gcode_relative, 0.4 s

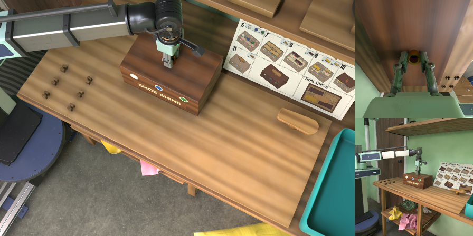R 664 359 141, 0 0 -100, 1 -100 0, 28. Base. Camera 988 -167 1236, -18 31 -93, 89 46 -2

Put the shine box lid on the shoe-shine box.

G91 G1 X0.1 Y0.0 Z-1.7 A0.0 B0.0 C0.0 S48.0
